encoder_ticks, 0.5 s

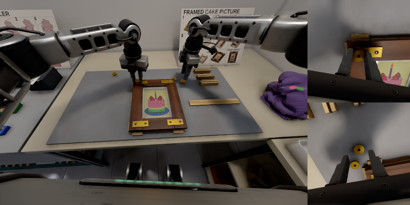R joints 97 22 -107 66 -78 79 -54, 558 -142 67, 0 0 -100, -100 -9 -1, 40. L joints 87 24 -89 79 -93 89 -134, 509 99 63, 0 0 -100, -17 -99 0, 24. Torso joints 340. Base. Head 2 53. Camera 114 3 405, 60 2 -80, 4 -100 0
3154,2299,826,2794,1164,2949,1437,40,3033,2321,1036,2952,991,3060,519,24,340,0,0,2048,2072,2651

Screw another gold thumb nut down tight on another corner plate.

3108,2289,812,2780,1140,2909,1433,40,3033,2319,1036,2951,991,3061,514,0,340,0,0,2048,2071,2650
